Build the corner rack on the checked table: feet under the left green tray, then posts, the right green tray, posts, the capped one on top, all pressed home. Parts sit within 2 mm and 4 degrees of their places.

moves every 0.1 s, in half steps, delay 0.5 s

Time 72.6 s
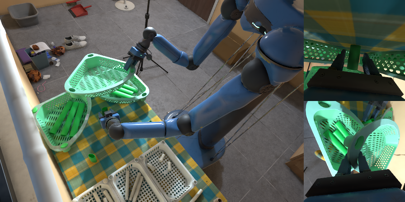C554 R489694437453577457444437447024e587688458 L464725381462556574411500455052e565683346

R500462500e500460500 L500462500e500462500
R500468500e504462499 L502468500e500460500
R502484498e506472499 L502484500e500470500
hold
R500498500
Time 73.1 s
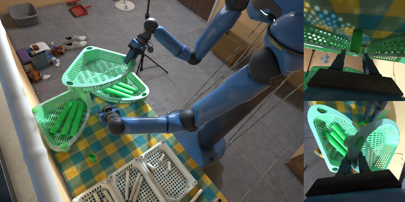C554 R489682437453577457444437447024e586677458 L464712381463556574411500455052e565672346

hold
hold
R510500482 L512496484498496500500
R520502461 L524494466494494499500
R528506445500498502500 L538490445492492498500
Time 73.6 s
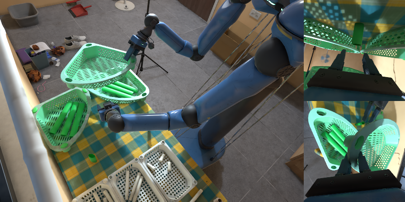C554 R490677437453577457444437447024e588669458 L464707381463556574411500455052e565664346

R532508435500496500500 L548486428490492498500
R533510429500496500500 L554486419491490496500
R533512429498496502500 L554486418491490496500
R533512431 L556486418490492498500
R531512431 L559486416490492498500
